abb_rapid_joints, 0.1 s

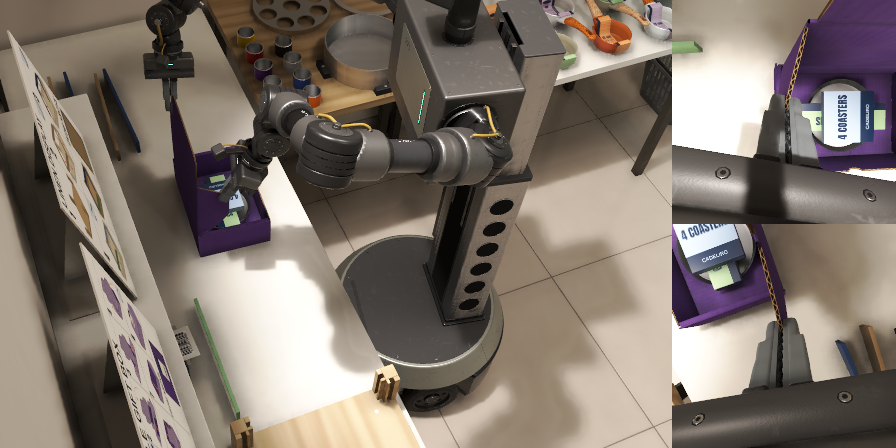R joints 112 23 -122 74 -48 34 -119, 659 -162 211, 8 39 -92, 100 0 8, 2. L joints 117 17 -115 114 -65 -12 -1, 572 127 210, 48 -3 -87, -10 -99 -2, 2. Torso joints 712. Base. Camera 681 1334 1675, -18 -59 -79, -98 21 6
T_ROB_R: MoveAbsJ [111.6,23.0,-121.7,74.3,-48.1,34.5,-118.6], vmax, fine, tool0;
T_ROB_R: g_MoveTo 2.0;
T_ROB_L: MoveAbsJ [117.1,17.2,-115.2,113.9,-65.1,-12.1,-1.2], vmax, fine, tool0;
T_ROB_L: g_MoveTo 1.7;
Set_torso [712.2];
Set_base [0.0,0.0,0.0];

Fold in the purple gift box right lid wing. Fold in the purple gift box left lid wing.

T_ROB_R: MoveAbsJ [110.2,29.6,-113.0,90.5,-50.8,14.3,-89.6], vmax, fine, tool0;
T_ROB_R: g_MoveTo 0.0;
T_ROB_L: MoveAbsJ [116.9,14.7,-114.9,112.2,-67.3,-10.1,5.3], vmax, fine, tool0;
T_ROB_L: g_MoveTo 0.2;
Set_base [-0.2,0.0,0.0];
